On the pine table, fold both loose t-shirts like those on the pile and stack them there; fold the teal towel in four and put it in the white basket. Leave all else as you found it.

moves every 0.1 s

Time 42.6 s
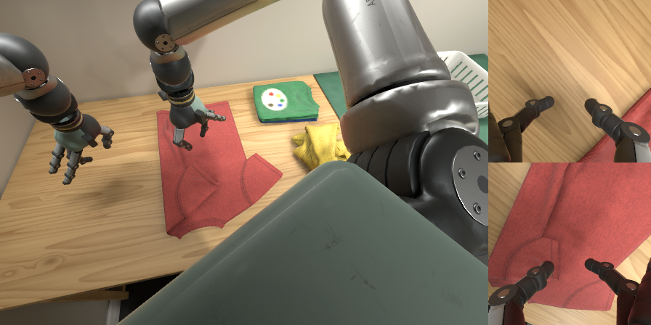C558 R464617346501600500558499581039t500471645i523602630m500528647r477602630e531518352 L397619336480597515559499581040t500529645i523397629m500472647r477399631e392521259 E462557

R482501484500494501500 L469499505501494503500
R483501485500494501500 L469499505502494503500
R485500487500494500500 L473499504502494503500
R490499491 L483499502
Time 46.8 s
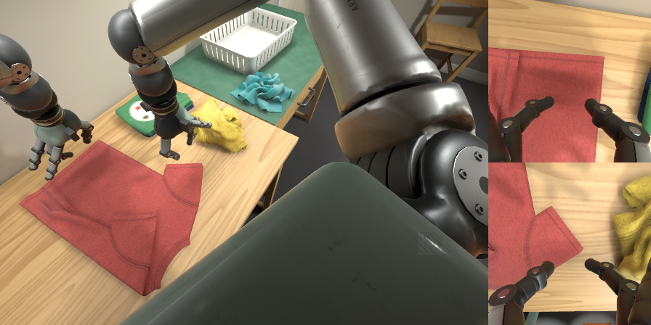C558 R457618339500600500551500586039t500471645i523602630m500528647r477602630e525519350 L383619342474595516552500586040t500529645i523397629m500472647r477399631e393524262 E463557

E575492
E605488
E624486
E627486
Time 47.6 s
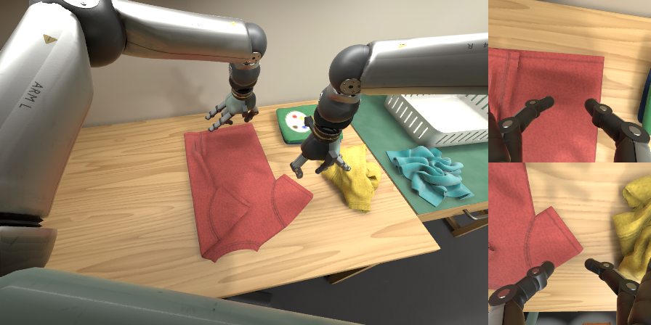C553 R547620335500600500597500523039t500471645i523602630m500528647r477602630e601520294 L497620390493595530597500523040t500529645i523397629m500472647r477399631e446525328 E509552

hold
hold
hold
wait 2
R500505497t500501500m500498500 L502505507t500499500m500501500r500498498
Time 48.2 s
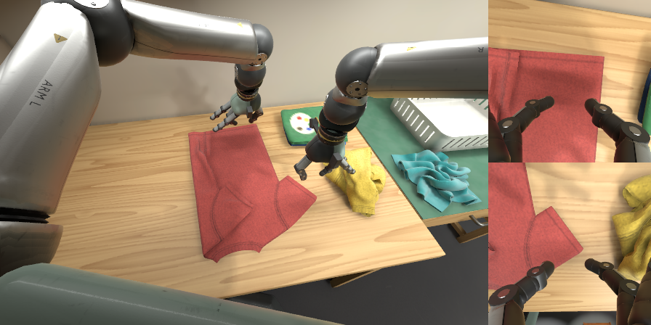C552 R548620334500600500598500522039t500471645i523602630m500528647r477602630e602521292 L500621390494595530598500521040t500529645i523397629m500472647r477399631e448525328 E510552

R500511496 L506511515501500500500t500498500m500502500
R501515495t500503500m500496499 L509515520502500500500t500497499m500504499
R501516494t500508498i500498502m500487496r500498502 L510515522t500491498i500503502m500513497r500501500
R500518494501500501500t500502500i500500499m500498500r500500499 L509516523502500500500t500497500i500500499m500502500r500498498
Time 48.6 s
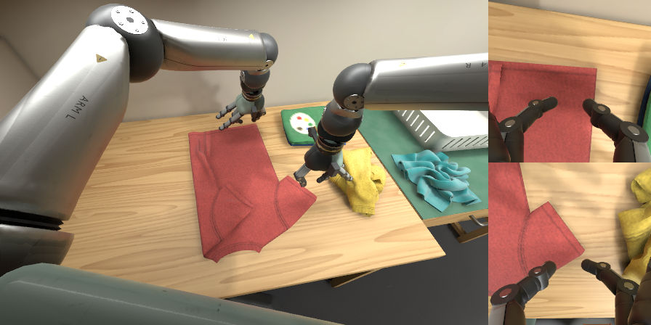C553 R548627332500600500598500522028t500475644i523602630m500520645r477601630e603524293 L504628400493595531598500521028t500525644i523399631m500479645r477401633e456532329 E510552

R500519495t500504499i500500499m500495499r500500499 L508518521502500500500t500495499i500501501m500506499r500498498
R500521496t500509498i500498501m500490497r500498501 L505520516502500500500t500490498i500504503m500512497r500499499
R499523497t500499501i500503497m500501501r500503497 L502522512t500501501i500499499m500498501r500497498
R499523498t500499501i500502498m500505502r500502498 L499522508e514529498
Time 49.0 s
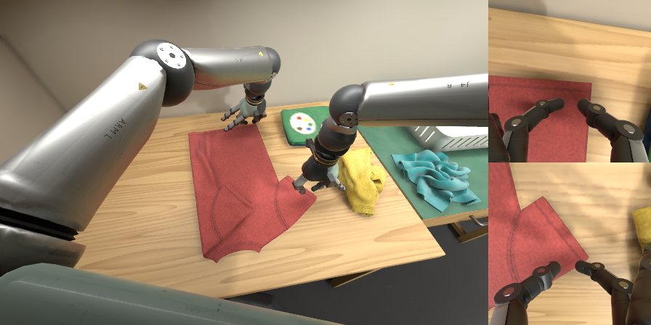C552 R548637331499600500598501522021t500478644i523597634m500516645r477597634e603530295 L506637407493594533598500521019t500520644i523400631m500484645r477402633e466543328 E510552

R499520499i500506495r500506495 L499521505
R499512499t500498501 L498513502r500497497
hold
R500499499 Lr500498498
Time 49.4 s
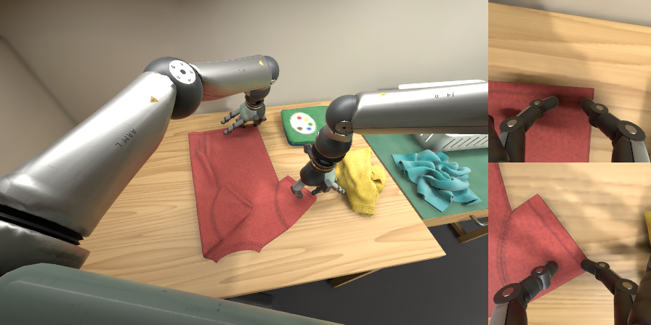C553 R548642331499600500598501522029t500476645i523602630m500522646r477602630e603533296 L506642409493594533598500521029t500524645i523398629m500478646r477399630e468549327 E510552

hold
L499499498
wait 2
L499499497
hold
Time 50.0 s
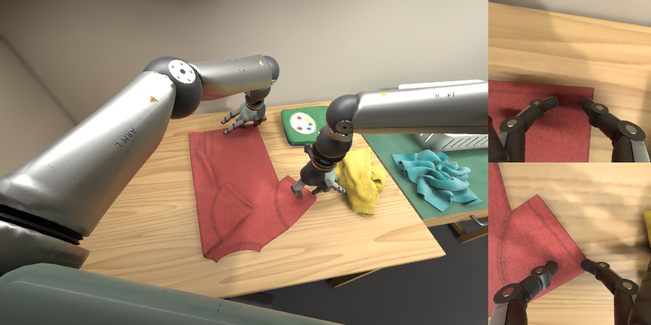C553 R549642331499600500598501522029t500475645i523603629m500523646r477602629e603533296 L506642408493594533598500521029t500524645i523398629m500478646r477398629e468549327 E510552

hold
hold
R499500499 L499500499
R499501499 L499502499
R499502499 L499502499
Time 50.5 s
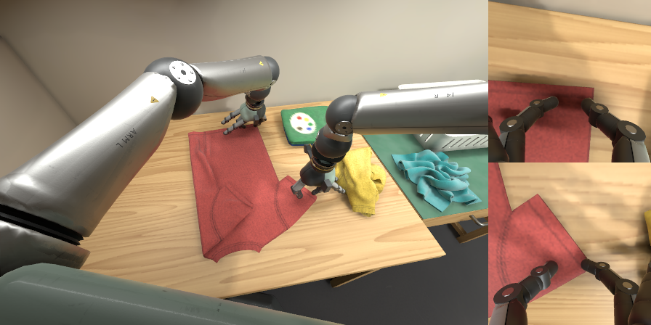C552 R548642331499600500598501522029t500475645i523603629m500523646r477602629e603534296 L506642409493594533598500521029t500524645i523398629m500478646r477398629e469549327 E510552

R500503499 L498502499
R500503499 L498502499
R499502499 L498502499
R499503499 L499502499
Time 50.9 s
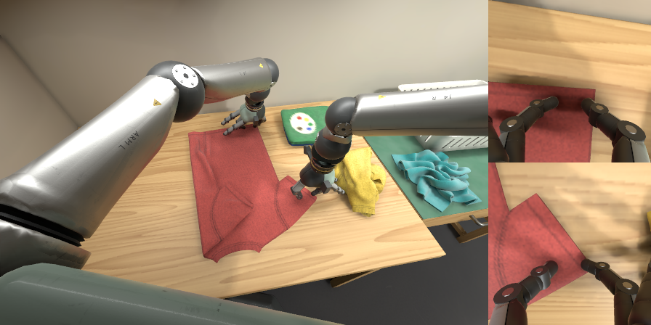C552 R549643331499600500598501522029t500475645i523603629m500523646r477602629e603534296 L506643409493594533598500521029t500524645i523398629m500478646r477398629e469551327 E510552

L499503500
L499503500
L499504499
hold
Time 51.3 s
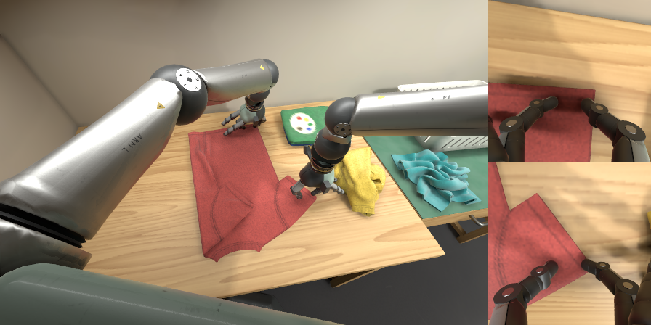C552 R548643332499600501598501522029t500476645i523603629m500523646r477602629e603535297 L506644410494594533598499521029t500524645i523398629m500477646r477398629e470552327 E510552

Rm500501501
Rt500499500 Lt500502500
Lm500499501
hold
Lt500502501
Lt500502501
hold
Rm500502501
Lt500503501
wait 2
Rm500503501
R500503500499501500500m500502501 Lm500499501
R499503499t500501500m500498500 L498503499t500500501m500502500
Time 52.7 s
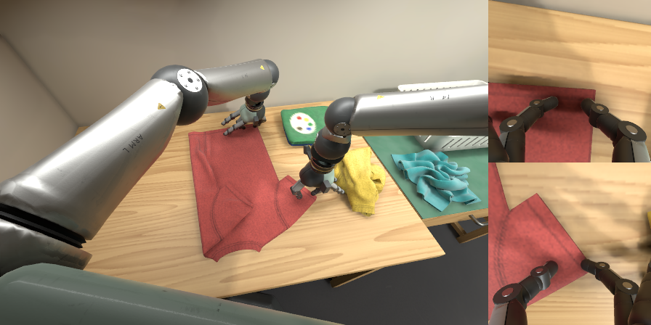C552 R549643332499600500598501522029t500476645i523603629m500522646r477602629e603535297 L506644410493594533598499521029t500524644i523398629m500478646r477398629e471552327 E510552

R498502499499500500500t500507498i500498502m500489497r500498502 L497503498t500494499i500501501m500511497r500503503
R497503499t500513496i500495504m500481493r500495504 L497503498t500488496i500504503m500519493r500506505
Rt500515495i500492507m500479492r500492507 L496503498t500484495i500506505m500522492
R498502498t500513496m500485494 L495503497t500486496i500506505r500506505
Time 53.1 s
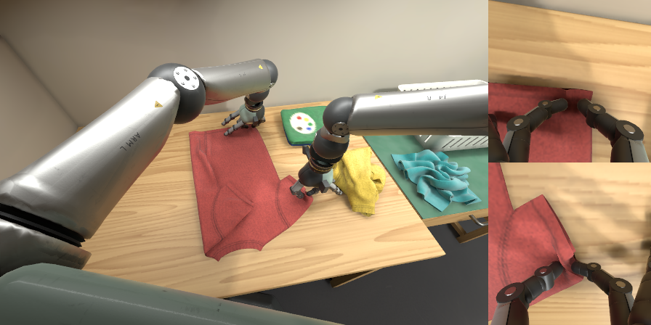C552 R548644331499600499598501522004t500485642i523598633m500506641r477598633e602535297 L505644410494594533598499521006t500517642i523401631m500493641r477402633e469551327 E510552

R497501497t500510497i500494505m500491497r500494505 L495502497t500489497i500506505m500510497r500506505
R497501497t500508498i500493505m500492498r500494505 Lt500492499i500507505r500507505
R497502498t500508498 L496501498i500507504m500505499r500507505
R497502498t500508498m500490497r500496503 L495502498t500493498i500507504m500507498
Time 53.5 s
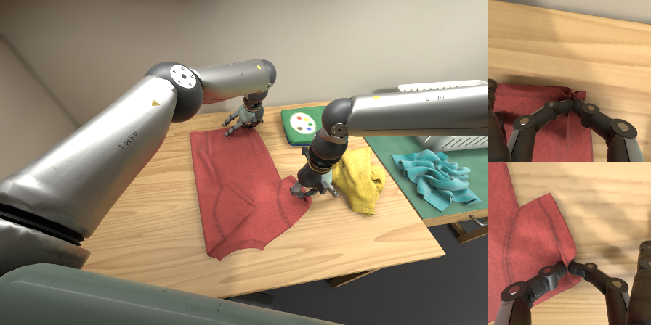C552 R547644331499600499598501521000t500488642i523591639m500505641r477591639e602535297 L504644410493594533598499521000t500510642i523409637m500498641r477407637e468551328 E510552

R496503498t500508497i500497502r500497502 L495503498t500492497i500507504m500508497r500507504
Rt500509497i500497502m500488495 L496504498t500491497m500510496
R497503498i500497502m500488495r500499500 L496504498i500504503
R496503498r500499500 L496504498500500500500i500504503r500507504
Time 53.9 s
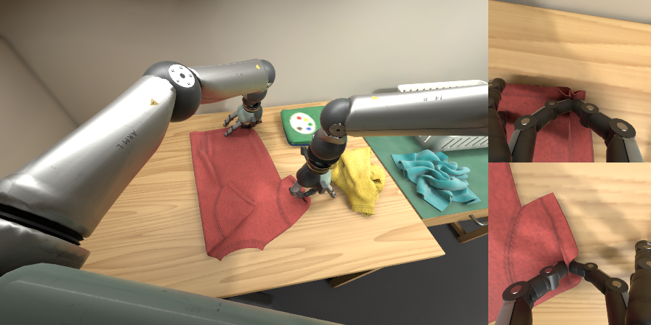C552 R546644331499600499598501521000t500489642i523587641m500506642r477588641e601535298 L503644410493594533598500522000t500510642i523415641m500498642r477410639e467551328 E510552

R496503498r500498501 L496504498500499501500t500490496i500505503m500511495
R496503498m500487495r500495503 L496504498500499502500i500506503r500507504
Rr500494503 L496504498i500505502r500507504
R497502498r500496502 L496504498499499502500r500507504
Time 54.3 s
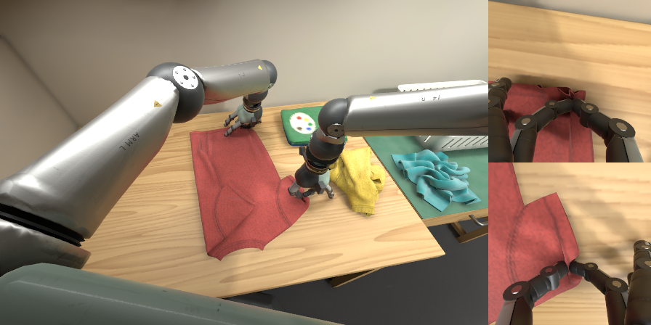C552 R545644331499600499598501521000t500490642i523586642m500506642r477584643e600535298 L503644409490594533597502522000t500510643i523421644m500498642r477414641e469551328 E510552

Rt500509497r500498501 L497504498499499503500
R499503499r500497501 L498504498499499503500t500490496
R499503499 L498504498499499503500
Rm500486494
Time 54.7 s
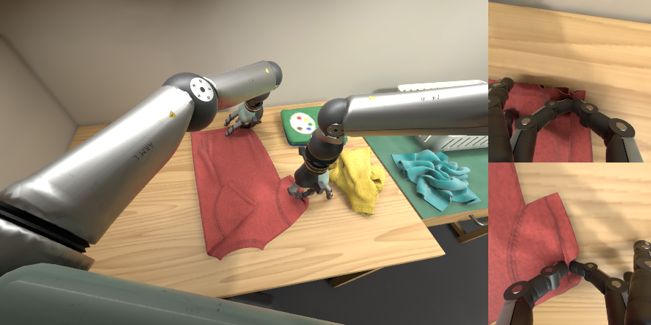C552 R545644331499600499598501522000t500490643i523586642m500506643r477580644e600535299 L502644410486594532597506524000t500510642i523422645m500498642r477418644e476555325 E510552

Rr500498501 L497504498500499501500t500490496m500512494
L497504498
hold
hold
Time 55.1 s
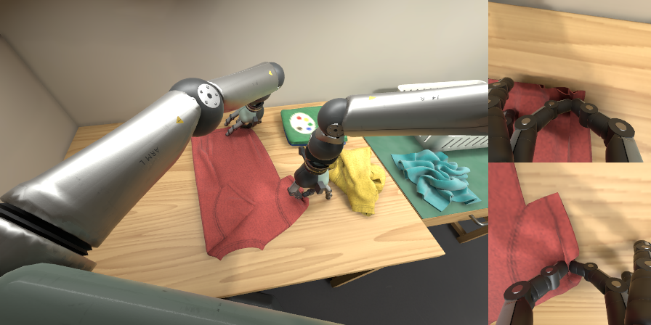C552 R545644331499600499598501522000t500490643i523586642m500506643r477578645e600535299 L503644410485594532597507525000t500509642i523422645m500497642r477419644e477556324 E510552

R498499499 L496502497t500490496
R497494499 L496499497
R497490498t500510496 L495496497
R497487498t500511495m500485493 L494493497500500501500r500501500
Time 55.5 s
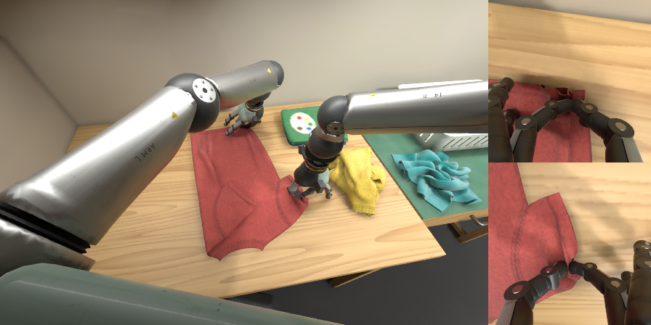C553 R544642330499600499598501522000t500489643i523586642m500506643r477578645e600534297 L502644409485594532597507525000t500510643i523422645m500497642r477419644e475554325 E510552

R496485498 L495491496t500491497m500510496
R496485498 L496490496t500495499i500501501m500504499r500502501e498498501
R496486498 L496491497t500497499m500502500r500503501e498500500
R497487499 L495493497t500495498m500504498r500502501
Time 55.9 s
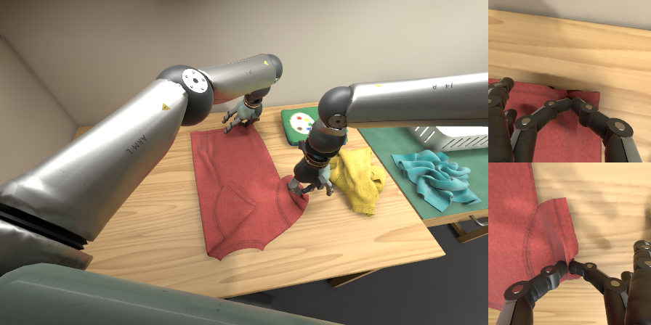C552 R543636330499600499598501522000t500489643i523586642m500505643r477578645e600531297 L501640409484593532597508525000t500510644i523422645m500496644r477421645e473551326 E510552

R497488499 L496493497t500493497m500507497
R497491499 L497494497t500499501i500475484m500497503r500475484
Lt500497501m500499503
Lm500500502
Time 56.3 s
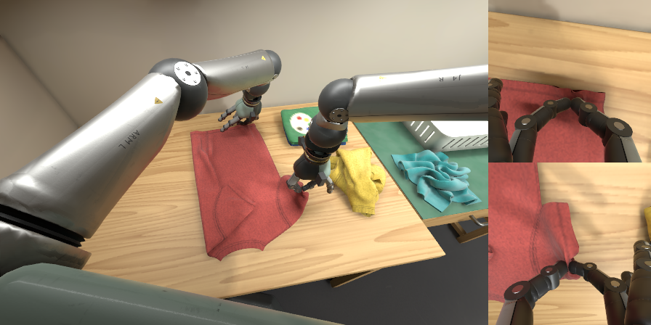C552 R542632330499600499598501522000t500489643i523586642m500505643r477578645e600529297 L500638408484594532597508525000t500510645i523406636m500494646r477405636e471549327 E510552

L499499498t500495500m500504500
Lt500494500m500505500
R499499499 Lt500497498m500504498
Lt500496498i500503503m500506498r500503502
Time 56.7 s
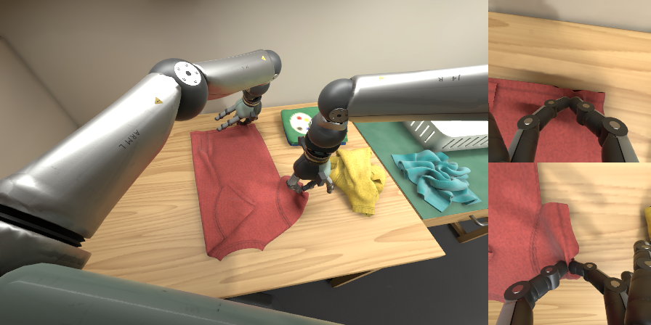C552 R542632330499600499598501522000t500489643i523586642m500505643r477578645e600529297 L500638408484594532597508525000t500508646i523398630m500494648r477398630e471549327 E510552

Lt500497498i500502502m500504498
Lt500494498i500503502m500507497r500503503
Lr500504503
Li500502501r500505504
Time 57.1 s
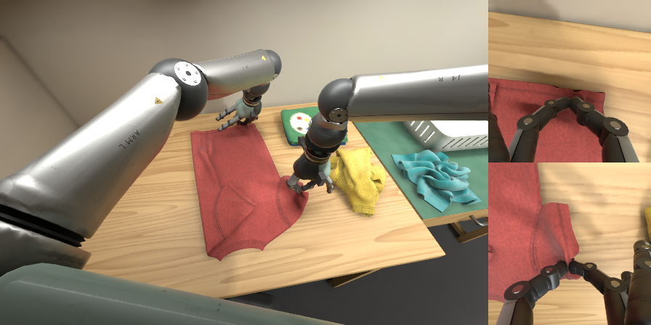C552 R542632330499600499598501522000t500489643i523586642m500505643r477578645e600529297 L500638408484594532597508524000t500508646i523402633m500494647r477401633e471549327 E510552

Lt500496498i500504503m500505498r500503502
Li500503503r500501501
Lt500497498i500502502
Li500501501
Lt500496498r500501501
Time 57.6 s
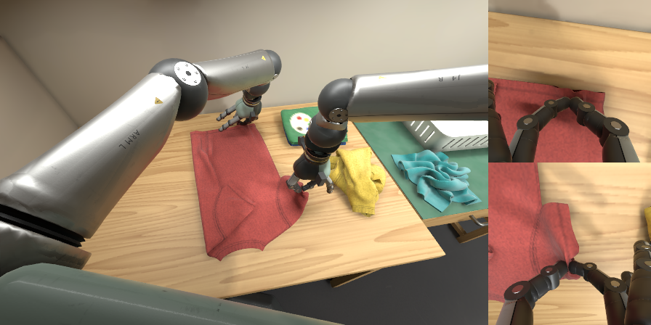C552 R542632330499600499598501522000t500489643i523586642m500505643r477578645e600529297 L500638408484594532597508524000t500508645i523405635m500494647r477405635e471549327 E510552

Li500501501r500502501
L498499498500500499500t500498498i500500499m500503498r500501500
L498499498501501497500t500499499i500497497m500501499r500496497
L498499498501502496500t500504500i500493494m500496500r500492493
L498499498500501497500t500503500m500497500r500492494
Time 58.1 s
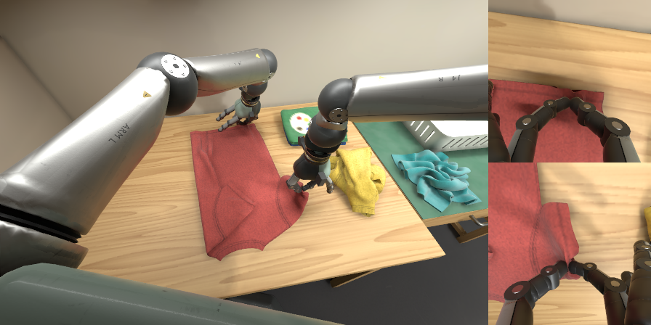C552 R542632330499600499598501522000t500489643i523586642m500505643r477578645e600529297 L500638408487594533597505524000t500509645i523404634m500494647r477403634e466547328 E510552

L501500497500501497500t500505500i500495496m500495500
L505502497501501497500t500507500m500493500
L507504497t500509500m500491500
L508507497500501498500t500511500m500489500
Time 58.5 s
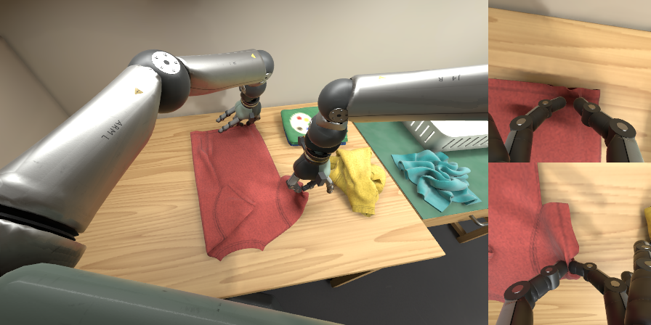C552 R542632330499600499598501522000t500489643i523586642m500505643r477578645e600529297 L502639408491594533597501522012t500515645i523398629m500486647r477397629e464547329 E510552

L506506497t500511500m500489500
L501504498t500512500m500488500
L499502499t500510500m500490500
hold
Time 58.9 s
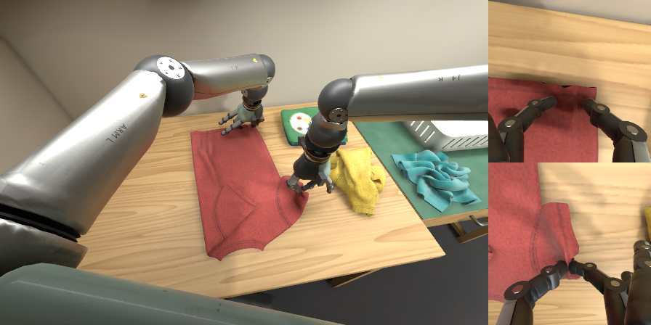C552 R542632330499600499598501522000t500489643i523586642m500505643r477578645e600529297 L504642408493594533598500521037t500528645i523398629m500473647r477398629e465549329 E510552

hold
hold
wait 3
L499498498
hold
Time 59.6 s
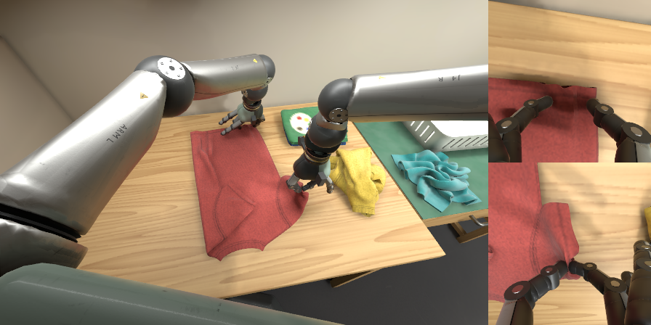C552 R542632330499600499598501522000t500489643i523586642m500505643r477578645e600529297 L504642408493594533598500521044t500531645i523398629m500470647r477398629e465549329 E510552

hold
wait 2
L498501499
L498502499
L499502499
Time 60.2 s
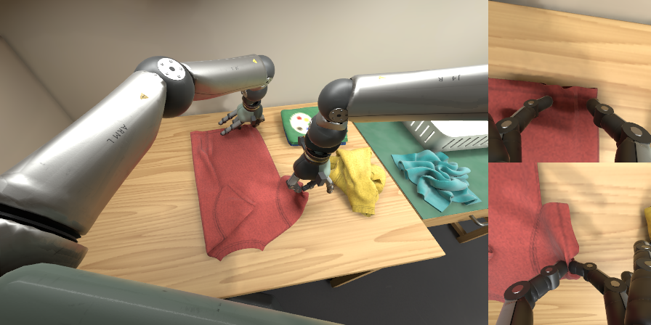C552 R542632330499600499598501522000t500489643i523586642m500505643r477578645e600529297 L503642408493594533598500521044t500531645i523398629m500470647r477398629e465549329 E510552

L499502499
L499503499
L499503500
L499502500
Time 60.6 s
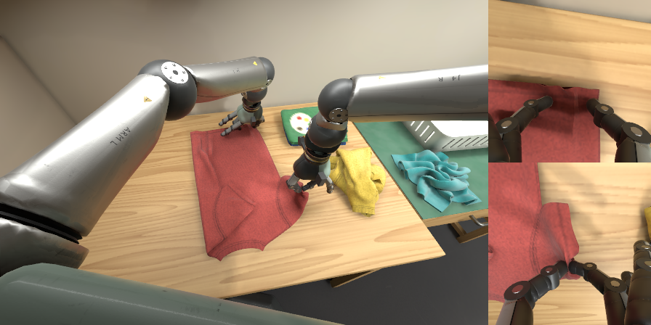C552 R542632330499600499598501522000t500489643i523586642m500505643r477578645e600529297 L503644408493594533598500521044t500531645i523398629m500470647r477398629e466551328 E510552

L499502499
L498503499
Lt500501500
hold
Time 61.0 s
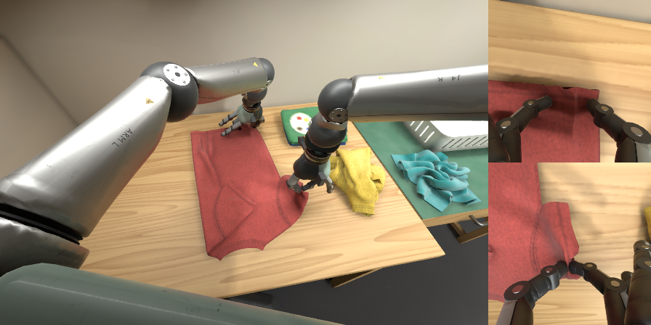C552 R542632330499600499598501522000t500489643i523586642m500505643r477578645e600529297 L503644409493594533598500521044t500531645i523398629m500470647r477398629e466551329 E510552

hold
Lt500501500
L498502499501499500500m500501500
Lt500499500m500503500
L497503499t500495499i500501501m500508498r500501500
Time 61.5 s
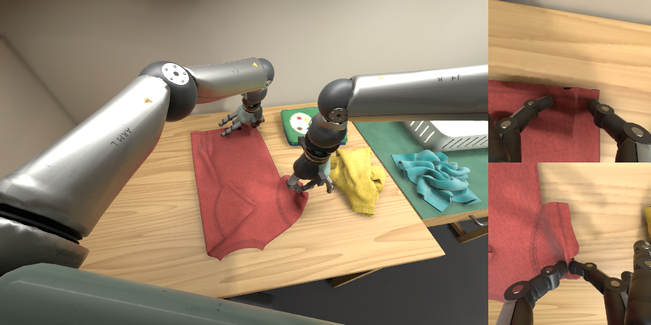C552 R542632330499600499598501522000t500489643i523586642m500505643r477578645e600529297 L503644409493594534598499522043t500531645i523398629m500471646r477398629e466551329 E510552

L496503498t500486497i500505504m500521494r500503503
L496502498t500475492i500506505m500534486r500505504
L495502498t500469488i500506505m500539480r500506505
L495502498t500475491i500506505m500526487r500507505
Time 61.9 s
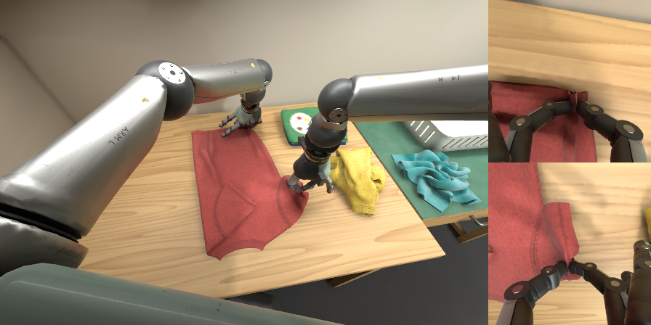C553 R542632330499600499598501522000t500489643i523586642m500505643r477578645e600529297 L502645409493594534598499522000t500514640i523404634m500497637r477404635e464551329 E510552

L495500498t500487496i500507505m500511497r500506505
L495501498t500493499i500507505m500504501r500507505
L496502498t500495500i500507504m500501503r500507504
L495503498t500497501i500507504m500497504r500506504
